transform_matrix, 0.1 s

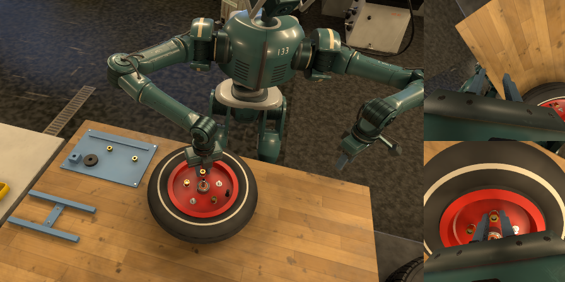R 425 -164 82, -1 1 -100, -40 92 1, 24. L 418 269 195, 0 -1 -100, 63 -78 1, 39. Base. Camera 981 -126 894, -65 -2 -76, -8 100 5
right matrix: -0.917 -0.398 -0.007 0.425 -0.398 0.917 0.005 -0.164 0.004 0.008 -1.000 0.082; gripper: 0.024
left matrix: 0.776 0.631 -0.002 0.418 0.631 -0.776 -0.014 0.269 -0.010 0.010 -1.000 0.195; gripper: 0.039
base: 0.000 0.000 0.000

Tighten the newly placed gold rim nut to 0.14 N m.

right matrix: -0.955 -0.296 -0.007 0.425 -0.296 0.955 0.005 -0.164 0.005 0.007 -1.000 0.082; gripper: 0.015
